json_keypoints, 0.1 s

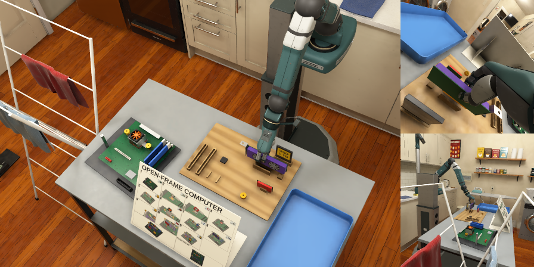R 81 -535 110, 0 -1 -100, 1 -100 1, 13, tips 15 35 124, 21 63 125, 4 64 125. Base. Camera 452 -1330 1547, -37 43 -82, 83 55 -9
{"arm": {"points": [80.6, -534.2, 229.8, 80.5, -518.9, 109.6, 80.8, -552.1, 110.0], "thumb": [15.2, 35.2, 123.9], "index": [20.7, 63.1, 125.3], "middle": [3.8, 63.6, 124.8]}, "base": [0.0, 0.0, 0.000]}

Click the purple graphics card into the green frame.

{"arm": {"points": [76.7, -533.6, 233.7, 77.6, -525.2, 113.6, 77.6, -545.2, 113.8], "thumb": [17.6, 57.7, 114.0], "index": [20.2, 46.7, 119.0], "middle": [4.2, 55.4, 121.5]}}
